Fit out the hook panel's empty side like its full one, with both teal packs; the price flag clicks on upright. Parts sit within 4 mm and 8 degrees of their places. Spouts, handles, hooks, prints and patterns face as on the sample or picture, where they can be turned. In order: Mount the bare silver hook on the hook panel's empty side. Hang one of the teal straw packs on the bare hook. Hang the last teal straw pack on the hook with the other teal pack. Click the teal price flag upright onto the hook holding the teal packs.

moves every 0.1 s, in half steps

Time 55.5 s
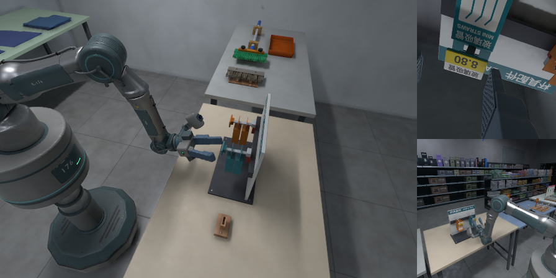C547 R519641378591467475527502596067e430572391

R434484521
R434474518
R447468515
R462472508
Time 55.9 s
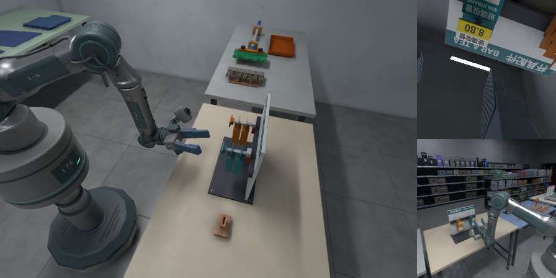C547 R506636382591467475527502596067e427566395

R477482503
hold
hold
R499496498
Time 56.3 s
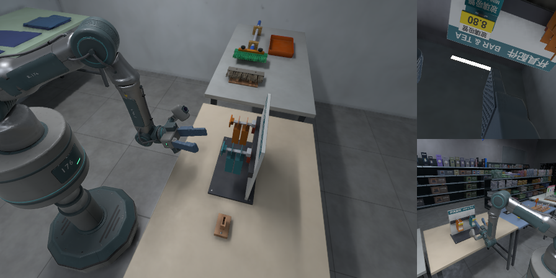C547 R504635383591467475527502596067e426564396

hold
hold
hold
hold
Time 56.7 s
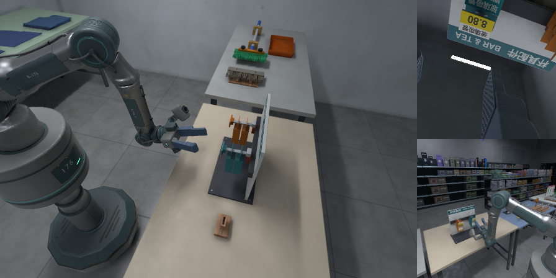C547 R505635383591467475527502596067e426564396

hold
hold
hold
hold
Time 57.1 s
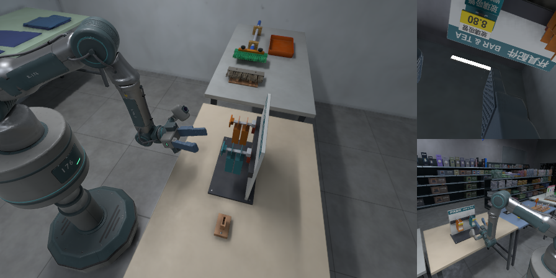C547 R505635383591467475527502596067e426564396

done
